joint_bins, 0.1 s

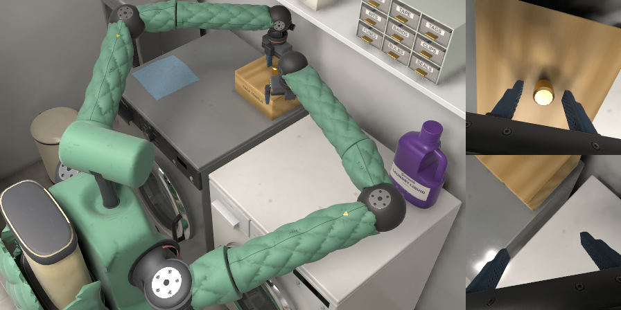R joints 110 27 -88 103 -79 76 -158, 738 86 1047, 21 31 -93, 83 -56 1, 110. L joints 120 41 -117 85 112 -86 38, 878 293 975, 0 0 -100, 0 -100 0, 60. Torso joints 459. Base. Camera -224 -897 2265, 41 54 -73, 78 -62 -2

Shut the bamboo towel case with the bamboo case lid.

128 128 128 128 128 128 128 255 131 133 128 135 126 131 128 140 128 128 128 128
